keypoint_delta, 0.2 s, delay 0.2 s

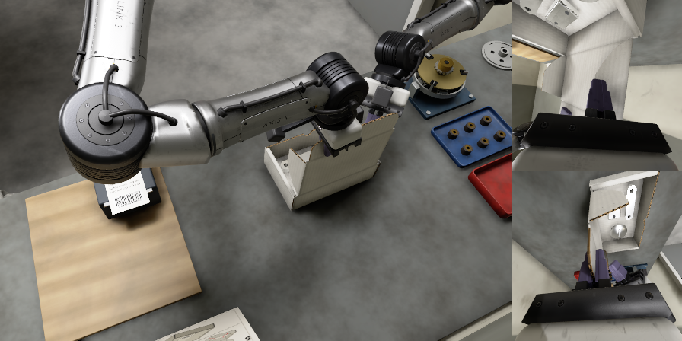R 154 641 449, 16 99 7, -42 0 91, 2. L 246 710 528, -31 65 -70, 91 0 -41, 0. Base. Camera 866, 2 85 52, 100 -2 0

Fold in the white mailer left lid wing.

R500500500500500505504500497 L506501503492498501485498507 B500500500
